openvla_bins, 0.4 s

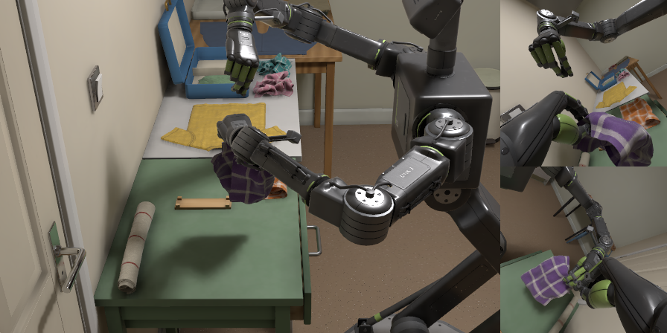R -27 -184 1616, -26 88 39, 32 46 -83, 0, tips 15 52 120, 27 49 125, 5 40 120, -10 41 61, -21 40 55. L -26 -51 1610, -11 45 89, 21 88 -42, 3, tips 14 -41 123, 23 -59 125, 6 -58 126, -10 -43 56, -22 -42 51. Base. Camera 1828, -3 -87 -50

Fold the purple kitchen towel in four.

129 128 128 128 128 128 1 127 128 127 129 129 128 128 128 128 128 128 128 128 128 128 128 128 128 128 128 128 150 127 160 132 130 107 130 128 105 130 128 130 133 128 131 134 128 128 128
